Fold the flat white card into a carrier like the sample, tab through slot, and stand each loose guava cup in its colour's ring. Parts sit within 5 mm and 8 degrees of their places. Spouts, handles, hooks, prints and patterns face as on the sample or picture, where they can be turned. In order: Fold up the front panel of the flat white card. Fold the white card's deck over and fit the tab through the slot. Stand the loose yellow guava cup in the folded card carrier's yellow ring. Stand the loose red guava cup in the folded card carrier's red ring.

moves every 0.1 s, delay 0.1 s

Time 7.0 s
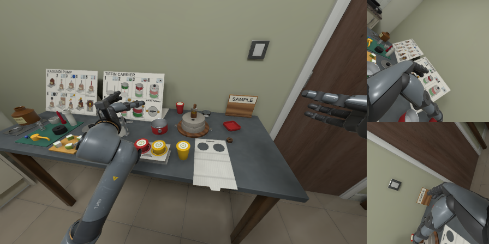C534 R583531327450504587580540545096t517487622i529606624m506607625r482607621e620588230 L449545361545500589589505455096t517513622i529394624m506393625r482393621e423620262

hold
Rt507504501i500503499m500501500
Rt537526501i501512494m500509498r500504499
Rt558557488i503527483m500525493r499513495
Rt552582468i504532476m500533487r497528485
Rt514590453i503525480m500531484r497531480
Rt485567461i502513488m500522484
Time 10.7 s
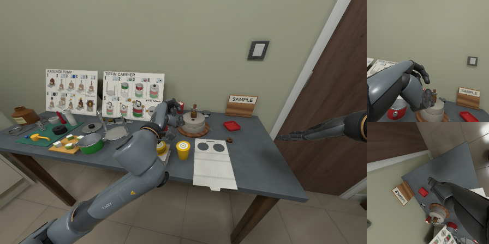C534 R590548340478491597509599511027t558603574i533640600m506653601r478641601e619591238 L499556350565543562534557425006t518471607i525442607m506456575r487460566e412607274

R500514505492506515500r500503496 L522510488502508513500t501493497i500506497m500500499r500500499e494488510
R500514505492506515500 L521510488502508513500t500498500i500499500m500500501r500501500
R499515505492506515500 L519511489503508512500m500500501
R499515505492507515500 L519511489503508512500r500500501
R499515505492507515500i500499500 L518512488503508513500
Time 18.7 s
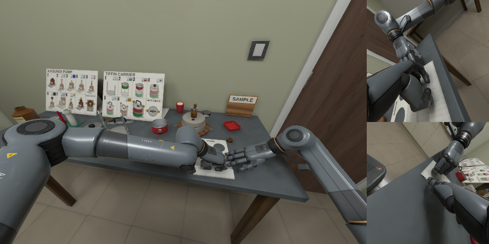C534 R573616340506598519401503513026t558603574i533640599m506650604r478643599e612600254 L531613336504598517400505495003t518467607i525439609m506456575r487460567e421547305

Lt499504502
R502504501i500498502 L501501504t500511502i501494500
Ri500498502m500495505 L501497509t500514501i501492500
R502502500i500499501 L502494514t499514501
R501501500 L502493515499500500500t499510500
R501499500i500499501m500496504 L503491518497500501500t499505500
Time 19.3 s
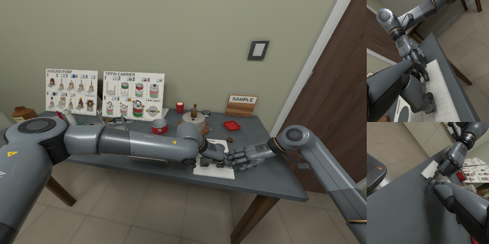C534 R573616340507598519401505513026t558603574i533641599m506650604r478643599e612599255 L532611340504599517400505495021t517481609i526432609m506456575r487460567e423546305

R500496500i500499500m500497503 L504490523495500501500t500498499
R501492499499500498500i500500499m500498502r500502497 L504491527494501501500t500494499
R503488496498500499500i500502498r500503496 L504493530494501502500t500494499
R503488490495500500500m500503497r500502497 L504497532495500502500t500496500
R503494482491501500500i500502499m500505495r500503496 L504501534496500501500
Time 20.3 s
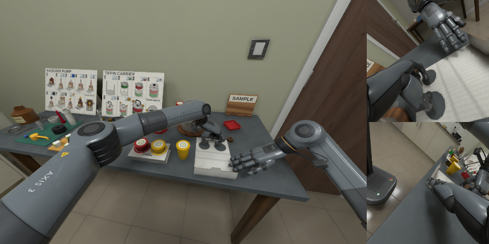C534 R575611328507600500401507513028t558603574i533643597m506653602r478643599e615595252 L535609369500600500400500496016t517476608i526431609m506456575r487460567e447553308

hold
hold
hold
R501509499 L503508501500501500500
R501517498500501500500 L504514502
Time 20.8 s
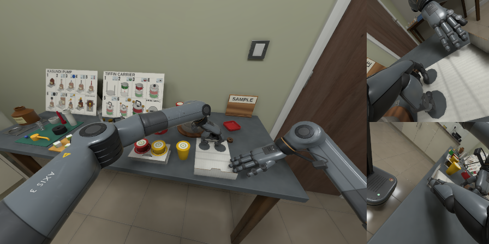C534 R575612328507600499401507513028t558603574i533643596m506653602r478643599e616594252 L535609370500600500400500496016t517476608i526431609m506456575r487460567e448552309

R502518499 L503513502500501499500
R502515500 L501508501
R502514499 L500507500
R502515499r500501499 L499507501
R502514500498500497500
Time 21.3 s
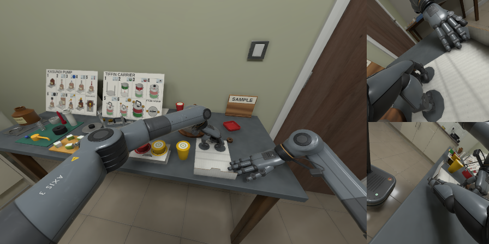C534 R576619328503600501401503514031t558603574i534644595m506658595r478646596e615597248 L536616370501600500400501497016t517476608i526431609m506456575r487460567e452557309

R501511500m500494507r500496503 L500502501
Ri500497503r500497503
Ri500497504m500493509r500497502
Rm500490512
L501502501
Ri499496505m500489513 L500503501
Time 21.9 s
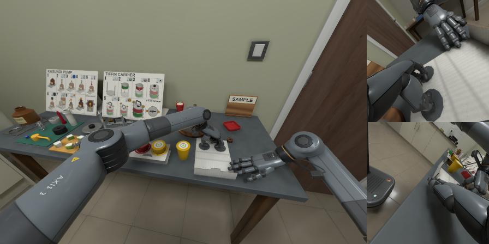C534 R576619328501600501401501514032t558603574i534645594m506658594r478646594e614598248 L536616370501600500400501497016t517476607i526431609m506456575r487460567e452557309

Rm500488514r500497503 L500504501
Ri499496505m500487515r500497503 Lt501501500
Ri499496505m500487515r500497504
Ri499496505m500488513r500497504 Lt501501501
Ri499495505m500487514r500497504 Lt500499501i500502501
Rm500486515r500496504 Lt500496501i500504501
Rr500496505
Rm500486515 Lt500496500i500501500
Rm500485515 L500504502i500499500
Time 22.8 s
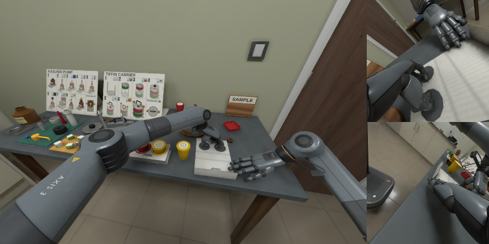C534 R576619328500600501401500514030t558603574i533643596m506656597r478644597e615598248 L537616370501600500400501497012t517473608i526433609m506456575r487460567e452557309

Rm500485516 Lt500498500i500499500
Rm500484516r500498503 Lt500501500i500503499r500500499
Rm500484516 Lt501495498i500509497m500500497r500500497
Ri499496504m500482517 Lt501490496i499514494
Rm500482518r500498502 Lt502488495i499514493m500500497r500500497
Rm500481518r500499502 L500502502t502488495i499514493m500500497r500500497
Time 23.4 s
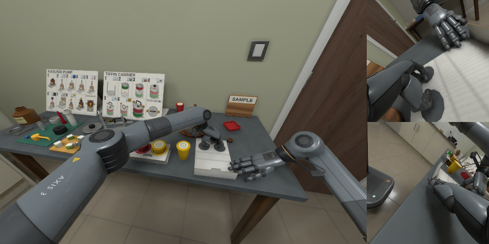C534 R576619328500600501401500514029t558603574i533642597m506655598r478644598e614598248 L537616370501600500400501497008t518470606i526435608m506456573r487460564e452557309

Ri499496505m500481518 L501500502501500500500m500500497r500500497
Rm500480519 L502497503503501500500m500500497r500500497
Rr500499501 L502493502506501499500t502487495i499515493m500500497r500500497
Ri500497503m500479519r500499501 L501491501510500499500
Ri500498503m500479519r500501499 L499489499513500499500t502486494m500500497r500499497
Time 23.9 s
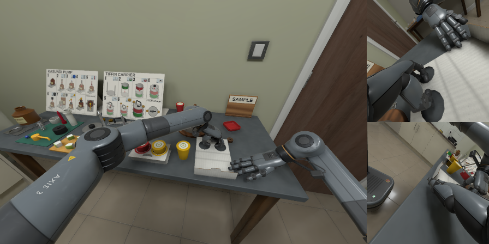C534 R576619328500600501401500514029t558603574i533642598m506655599r478644598e614598248 L537613371502599510400502497008t518470607i525436609m506456568r487460560e447555309

Rm500478520r500499501 L499487497516500498500
Ri500498502r500499500 L498486495518500497500m500500497
Rm500477520r500499500 L498486493519501497500m500500497r500499499
Rr500499500 L498486491518501497500
Rm500477520r500499501 L498488489518501498500
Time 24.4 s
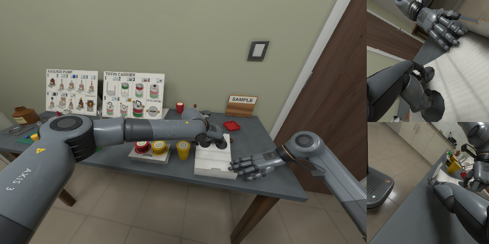C534 R576618328500600501401499514028t558603574i533641599m506654600r478643598e614598248 L537605368506590542400508498007t518469607i526436610m506456564r487458557e433545308

Rm500477520r500501500 L498489487519501498500
Ri500500499r500501499 L499491486519501497500
Ri500500499m500476520 L499492485518501497500
Ri500500499 L499494485517501498500
Ri500500498 L500498490511501499500
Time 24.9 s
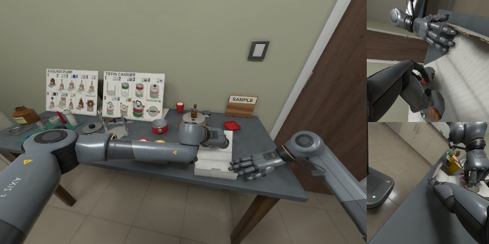C534 R576618328499600501401499513028t558603574i533641599m506654600r478644597e615598248 L536598362510572569401513501007t518469607i526436610m506456563r487458557e423555306

Ri500501498m500476520 Li499516490m500499500r500499499
Ri500501497m500476520
Ri500501496
Ri500502495
Ri500502494m500475521 L501502499500501501500t501492497i499511494
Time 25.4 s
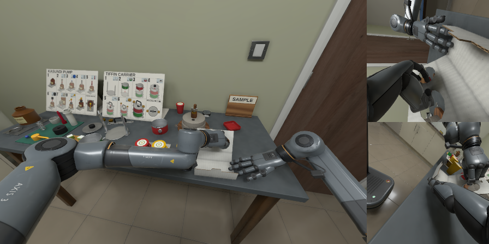C534 R576618328499600501401499514028t558603574i533642597m506654600r478644597e615598248 L536597361511566574401514502007t517469607i526436610m506455563r486457556e421561305

Ri500502496 L501501498501500501500t500498499i500503499
Ri500499502 L501500499500498500500t500501500i500499500
Ri500499503 L504500504494495500500t500502500i500498500
Rm500474522 L507500509488491500500t500503501i500497500
Ri500499502 L508499512486489500500t500508501i501493499m500501505r500502504
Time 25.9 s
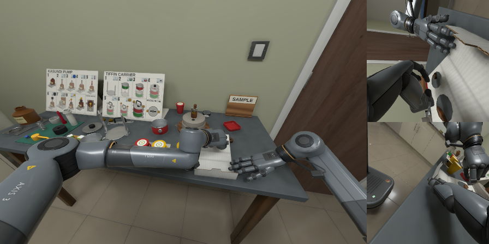C534 R576618328500600502401500514029t558603574i533642596m506654600r478644597e615598248 L537597361507570571401514496009t517470607i526435610m506455563r486457556e422561305

Ri500500501m500473522 L508499512486490500500t500512502i501489499m500500506r500501505
Ri500501500 L507500512486490500500t500517505i501485504m500500506r500501505
Rm500472523 L506500511486489499500i501489505m500500506r500501506
L507499511486489499500m500501505r500501505
Rm500472523 L507500512486489499500m500501504r500501504
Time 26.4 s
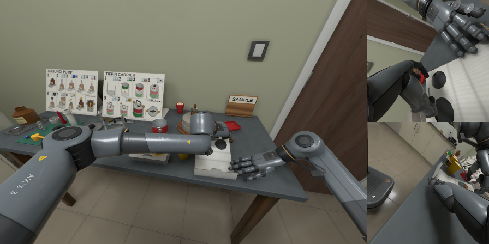C534 R576618328500600502401500514029t558603574i533643596m506654600r478644597e615598248 L539597366496587550405511472034t517488612i527418614m506456571r487459563e433554308

L507500512486489499500
Rm500471523 L507500512486489499500m500500501r500500501
L507500512486489500500m500500501r500500501
Rm500471523 L507500513486489500500
L506501513486490499500
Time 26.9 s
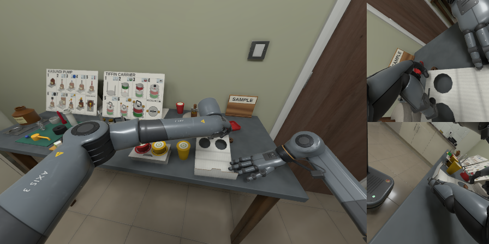C534 R576618328500600502401500514029t558603574i533643596m506654600r478644597e615598248 L543597372489597520414500449036t517489613i527418614m506456575r487460567e448551309

Rm500470523 L506500512487490499500
L507500512487489499500
L507502514487489499500
L507506518489491500500
Rm500471523e503495503 L506509519492494500500e544496487
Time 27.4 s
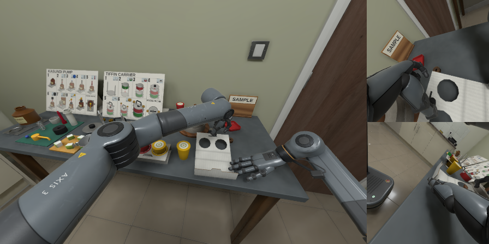C534 R576618328500600502401499514029t558603574i533643596m506653601r478644597e615598248 L546597377490599495425489435036t517489613i527418614m506456575r487460567e461551308

L503506512
L500502506500499500500
L499501503500499500500
hold
hold
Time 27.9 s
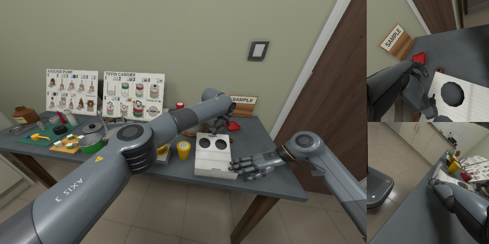C534 R576618328500600502401499514029t558603574i533643596m506653601r478644597e615598248 L546599380490599489427485433036t517489613i527418614m506456575r487460567e473550304

hold
hold
L501502503
Rm500470523 L502503504
hold
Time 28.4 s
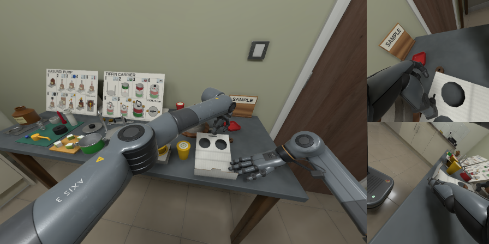C534 R576618328500600502401499514029t558603574i533643596m506653601r478644597e615598248 L547599381490599489427485433036t517489613i527418614m506456575r487460567e475550303

hold
hold
L500512499
L500521496e484503507
L499512491499500500500e479497508
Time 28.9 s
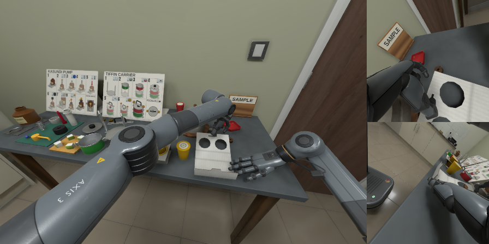C534 R575619328500600502401499514029t558603574i533643596m506653601r478644597e614598248 L546604380490599489427485433036t517489613i527418614m506456575r487460567e472551304

Rm500470523 L498495485498500499500e472492509
L498482482497500498500e471488507
L497474481496501498500e476484505
L497473478494501497500
L497476475493501496500
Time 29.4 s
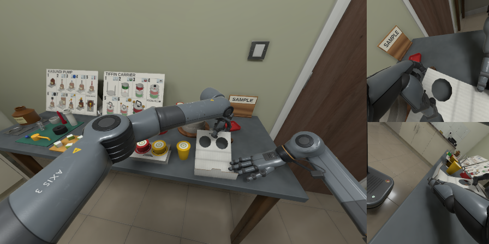C534 R576618328499600502401499514029t558603574i533643596m506653601r478644597e615598248 L545595370493599485426485434036t517489613i527418614m506456575r487460567e460546308

L497480473494502496500e475499503
L496484470494502497500e476499502
L496488468496502499500i500501500
L497491466498502501500
L497496464499502504500
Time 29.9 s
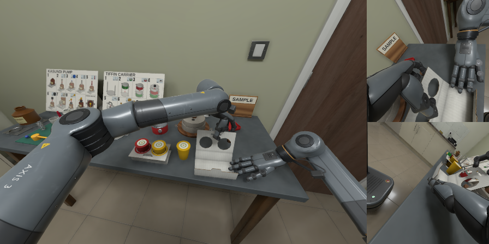C534 R576618328499600502401499514029t558603574i533643596m506653601r478644597e615598248 L542584351498597477424484438036t517489613i527417614m506457574r487460567e444541309

Rm500469523 L497500464499502507500i500502500
L498505465500502510500m500499501
L498510467500503511500e503488498
L497517472498505505500
Rm500470523 L497522479498506497500
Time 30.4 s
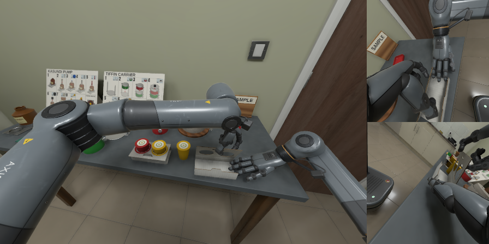C534 R575618328499600502401499514028t558603574i533643596m506653601r478644597e614598248 L540586333483596478424473441036t517489613i527418614m506456575r487460567e442537308

Rr500500501 L497524487501505492500
Rm500470523 L498523493505504490500
Rr500501499 L499521497510503490500
L499519500511501491500t497499500
Rr500501499 L500512501507501494500t496498499i500499500
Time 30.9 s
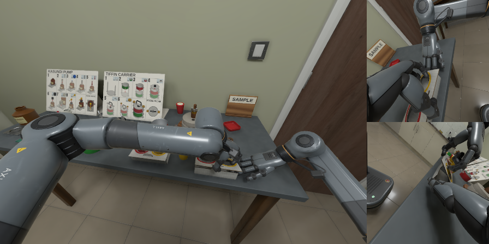C534 R576618328499600502401499514028t558603574i533643596m506653602r478643598e614598248 L539598327499600491417494445037t519491613i527419614m506456575r487460567e428546307

hold
Rm500471522
Rr500501498 Lt498498500
Rr500501499
Rr500501498 Li500500501
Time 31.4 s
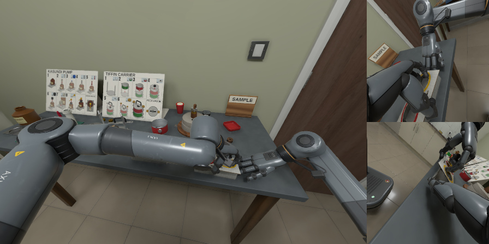C534 R576618328499600502401499514028t558603574i533643596m506652602r478645597e614598248 L539598327501600493416498445036t516490613i527418614m506456575r487460567e427547307

Rm500472522r500500499
Rr500497502
Rm500472521r500499500
Rm500473521r500499500 Li500501500
Rr500502497 Lt501499500
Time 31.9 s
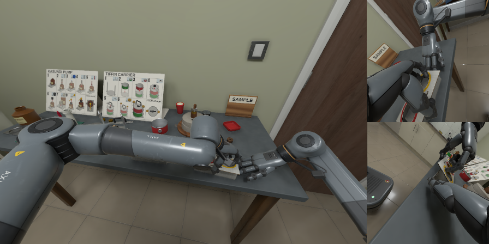C534 R576618328499600502401498514028t558603574i533643596m506652603r479641601e614598248 L539598327501600493416498445037t516490613i527417614m506456575r487460567e427547307

Rm500474520
Rr500503496 Li500501500
Rm500475520r500504495
L502503504502500500500
Rm500475519r500504494 L504504505504500499500t501499499
Rm500475519 L504505506505500499500
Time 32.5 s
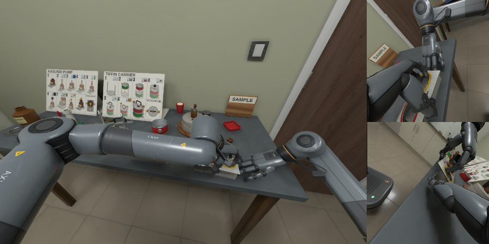C534 R576618328499600502401498514028t558603574i533643596m506652603r478642600e614598248 L539599327501600495416498445036t517490613i527419614m506456575r487460567e427547307

Rr500503496 L504505505505500499500
Rm500476519r500503496 L504504504503500499500
Lt500499500
Rm500477519 Li500499500
hold
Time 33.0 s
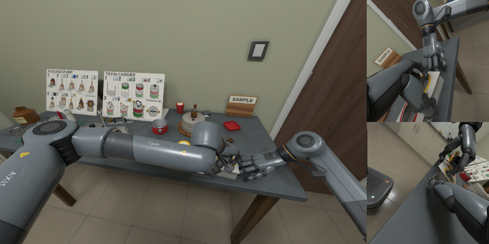C534 R576618328499600502401499514028t558603574i533643596m506652603r478643599e614598248 L540600329504600502416504445035t518489612i527419614m506456575r487460567e428549307

Rm500477519 L501502502i500498500
Rm500477519 L501503502502500500500i500498501
Rm500477519 L501504502503500500500
L501504501504500499500t499499501
L502505501504500499500
Rm500478519 L502505502504500499500
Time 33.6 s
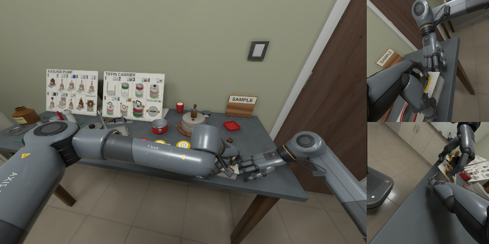C534 R576618328499600502401499514028t558603574i533643596m506652602r478643599e614598248 L540600329505600506416507446036t517489613i527418615m506456575r487460567e427550307

L501505502505500499500
hold
Rm500477519
Rm500478518 L501502502t500498499i500500499
hold
Rm500478518 Li500501499
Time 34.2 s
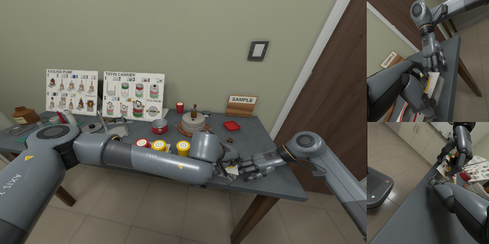C534 R576618328499600502401499514028t558603574i533643596m506653602r478643599e614598248 L541602329506599512417512446037t517489613i527417614m506456575r487460567e427552307

L501502501501500500500i500501500
L501503501503500499500t501499500
L501506501505500499500
L501507501507500498500i500501500e500506500
L501507501
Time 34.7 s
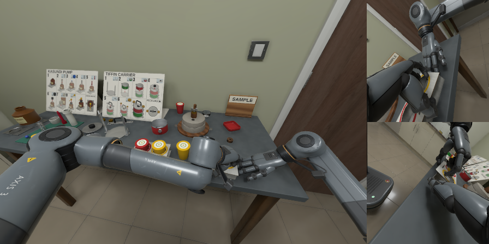C534 R576618328499600502401499514028t558603574i533643596m506653602r478643599e614598248 L541603329508598520417518447036t518489613i527418614m506456575r487460567e426555307

L501507501t500499500
L501507501i500500501
L501508501
Rm500479518
Lt499499500
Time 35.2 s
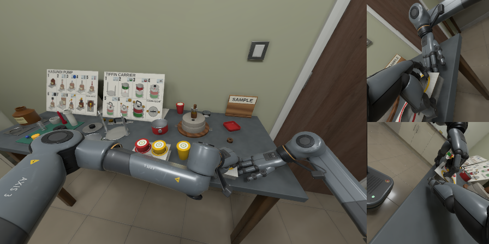C534 R576618328499600502401499514028t558603574i533643596m506652602r478643599e615598248 L541604329510597522417520447036t518489613i527419613m506456575r487460567e426556307

hold
Li500499502
Rr500502498 L501507501499501502500
R501510501r500503496
R500508501r500502497 Li500499502
R500506501m500480518r500502497 L501508501
R500505501m500481516r500502497
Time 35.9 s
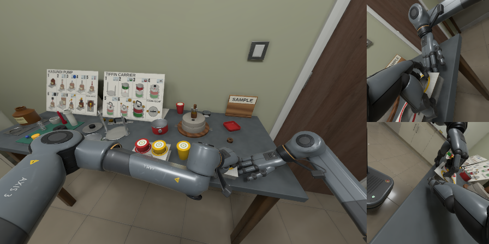C534 R576618328500600502401499514028t558603574i533643596m506652603r478644598e615598248 L541604329510597522417520448036t517489613i527419614m506456575r487460567e426556307

R500504501
R501503501m500482515 Li500498502
R501502501m500484513
R502501501 L501507501
R507499500m500489509 L500501500
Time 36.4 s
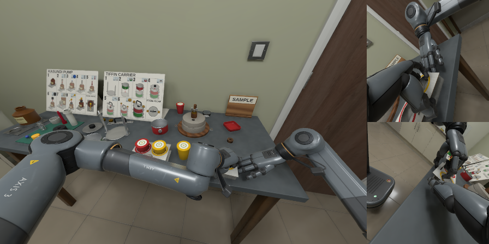C534 R575616328503600500401502514025t558603574i533643596m506647608r478643599e616597250 L541604328510597522417521448036t517489613i527418614m506456575r487460567e426556307

R513495498m500490508 L500493499t500500501
R517491496m500493506 L497482501t500501500
R517486495i500501499m500495503r500502497 L493473502i500501499
R513475496m500498501e512479499 L489469503i500502499
R508465497i500501498m500501499r500502496e515470502 L488470505i500501499
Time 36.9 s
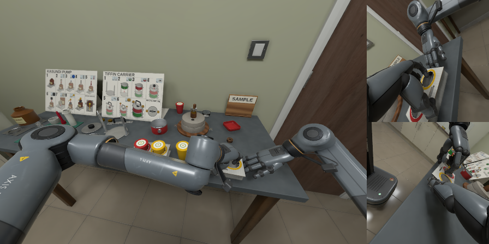C534 R582610326506600499401506514022t558603574i533643596m506640614r478642600e619590248 L539595328508597521417519448037t517489613i527417615m506456575r487460567e422549305

R505460498500500499500m500509493r500500499e514467503 L493481503
R504461499m500512489e510473505 L498494501
R502475500i500501498m500509491r500500499e504487505
R501492500i500501498m500506493r500504495
Ri500502497
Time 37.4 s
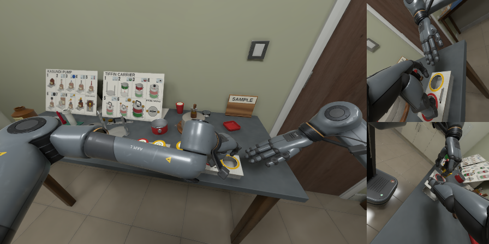C534 R585593325507600499401507514026t558603574i533641599m506650604r479639603e623580250 L536589329508597521417518448036t517490613i527418615m506456575r487460567e421546304

Ri500502497
hold
hold
L499499499
L499499498
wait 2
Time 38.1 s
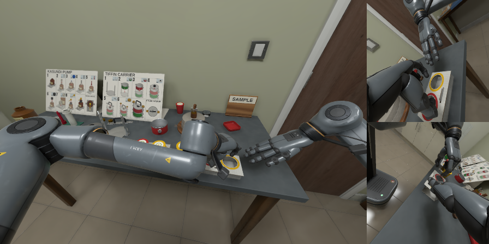C534 R585593325507600499401507514027t558603574i533640600m506653601r479641602e623580250 L536589329508597521417518448036t517490613i527418615m506456575r487460567e420545304

hold
Lt500501502i500499502
Lt500506506i500492507
Lt500514510i501484510
Lt500519508i501482507
Lt500517503i501486502
hold
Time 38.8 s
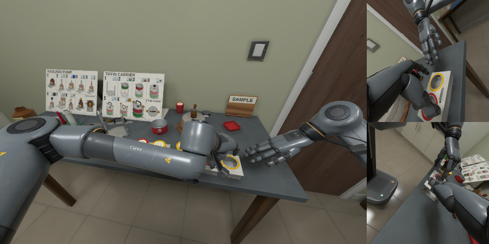C534 R585593325507600499401507514027t558603574i533640600m506653601r479641601e623580250 L536589329508597521417518448062t516506623i529399625m506456575r487460567e420546304

hold
hold
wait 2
R504500501500505500500 L490495507495495497500t501491502i500503501
R509500501500510500500 L480491513490491493500i499505501
R511500501500511500500 L476490515489490492500t500492501
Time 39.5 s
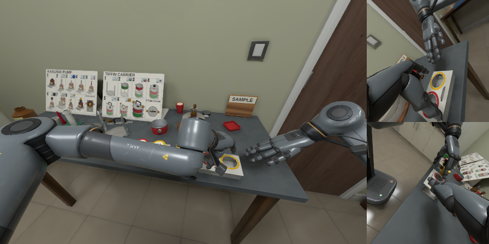C534 R587593325507600498403507521027t558603574i533640600m506653601r479641601e623580248 L532587331512598514421518441063t517506623i529398625m506456575r487460567e415546302

R511499501500511500500 L477491515489490492500i500504500e479498489
R511500501500511500500 L478493516488490492500i500501499e480500489
R512500501500511500500 L478493516488490492500i500499498e482501489
R511500501500511500500 L477496515489490493500
R511500500500511500500r500503496 L477498515489490493500
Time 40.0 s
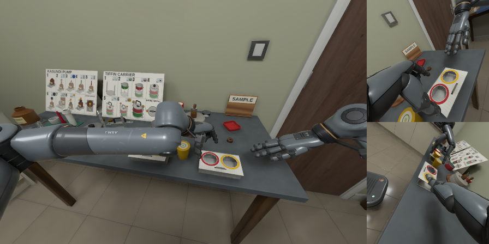C534 R593593326506600497409507542027t558603574i533640600m506653601r479641601e623581244 L520583339526597496437514424056t517503623i528405626m506456575r487460567e404546296

R511500500500511499500 L477500516489490492500t500498501i500497500
R511500501500512499500 L477503515488490492500t500500501i500501500
R511500501500511500500 L478505515488490493500i500502500
R510500501500510500500 L477507515489490493500
R506500501500507500500 L477508515489490492500
